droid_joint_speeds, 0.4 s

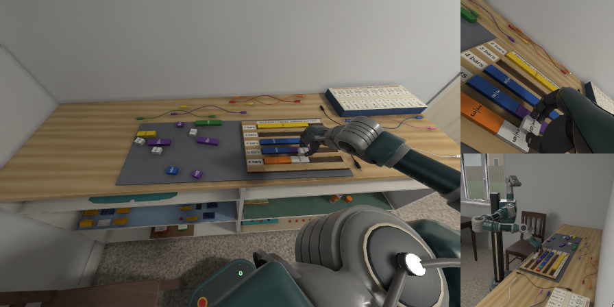R joints 99 128 -110 131 -129 52 -136, 297 -482 67, 5 -1 -100, 87 -49 5, 21, tips 15 29 124, 24 65 125, 6 64 125, -10 43 56, -22 41 51. Torso joints 610. Base. Head -32 52. Camera 113 -45 544, 52 -32 -79, -53 -85 0

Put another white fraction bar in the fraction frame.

[-0.14, 0.21, 0.00, -0.14, 0.16, -0.29, -0.32, 0.94, 0.000, 0.000, 0.000, 0.000, 0.000, 0.000, 0.000, 0.000, 0.000, 0.000, 0.000, 0.000, 0.000, 0.000, 0.000, 0.000, 0.000, 0.000, 0.000, 0.00, 0.00]
